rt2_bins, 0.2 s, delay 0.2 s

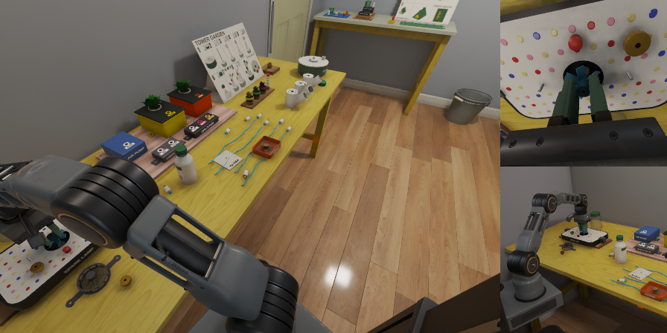R 565 233 71, 1 -1 -100, -22 98 -1, 17. Base. Camera -4 106 588, 49 -53 -69, -73 -68 0

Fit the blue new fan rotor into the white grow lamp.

0 128 129 124 128 128 128 226 128 128 128
